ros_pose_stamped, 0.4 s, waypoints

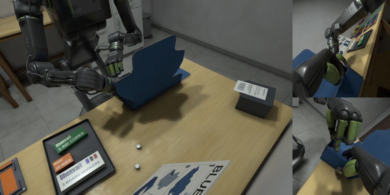R 483 -112 814, 0 15 -99, -2 99 15, 10, tips 15 32 125, 22 57 122, 4 56 117, -14 54 115, -28 53 110. L 429 -106 866, 54 -26 -80, -49 68 -55, 0, tips 22 -44 81, 17 -48 124, 6 -44 74, -10 -41 66, -23 -39 60. Base. Camera 965 -392 1327, -55 47 -70, 68 73 -5
right_pose: {position: {x: 0.4827, y: -0.1124, z: 0.8142}, orientation: {x: 0.012, y: -0.997, z: -0.073, w: 0.001}}
right_gripper: {position: 0.0096}
right_thumb: {thumb_x: 0.0153, thumb_y: 0.0316, thumb_z: 0.1252}
right_index: {index_x: 0.0223, index_y: 0.0569, index_z: 0.1217}
right_middle: {middle_x: 0.0038, middle_y: 0.0555, middle_z: 0.1174}
right_ring: {ring_x: -0.0135, ring_y: 0.0541, ring_z: 0.1148}
right_little: {little_x: -0.0285, little_y: 0.0527, little_z: 0.1096}
left_pose: {position: {x: 0.4289, y: -0.1059, z: 0.8656}, orientation: {x: -0.333, y: 0.889, z: -0.226, w: 0.218}}
left_gripper: {position: 0.0000}
left_thumb: {thumb_x: 0.0215, thumb_y: -0.0435, thumb_z: 0.0807}
left_index: {index_x: 0.0172, index_y: -0.0478, index_z: 0.1244}
left_middle: {middle_x: 0.0061, middle_y: -0.0435, middle_z: 0.0745}
left_ring: {ring_x: -0.0100, ring_y: -0.0407, ring_z: 0.0660}
left_little: {little_x: -0.0225, little_y: -0.0388, little_z: 0.0600}
base: {forward: 0.0000, left: 0.0000, turn_left: 0.000}

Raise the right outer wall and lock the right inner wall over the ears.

right_pose: {position: {x: 0.4830, y: -0.1125, z: 0.8085}, orientation: {x: 0.010, y: -0.997, z: -0.075, w: 0.003}}
right_gripper: {position: 0.0000}
right_thumb: {thumb_x: 0.0188, thumb_y: 0.0653, thumb_z: 0.1106}
right_index: {index_x: 0.0203, index_y: 0.0519, index_z: 0.1209}
right_middle: {middle_x: 0.0043, middle_y: 0.0601, middle_z: 0.1230}
right_ring: {ring_x: -0.0125, ring_y: 0.0612, ring_z: 0.1204}
right_little: {little_x: -0.0275, little_y: 0.0637, little_z: 0.1096}
left_pose: {position: {x: 0.4284, y: -0.1039, z: 0.8420}, orientation: {x: -0.336, y: 0.896, z: -0.204, w: 0.207}}
left_thumb: {thumb_x: 0.0215, thumb_y: -0.0436, thumb_z: 0.0808}
left_index: {index_x: 0.0221, index_y: -0.0269, index_z: 0.1146}
left_middle: {middle_x: 0.0060, middle_y: -0.0436, middle_z: 0.0746}
left_ring: {ring_x: -0.0101, ring_y: -0.0400, ring_z: 0.0667}
left_little: {little_x: -0.0223, little_y: -0.0390, little_z: 0.0607}
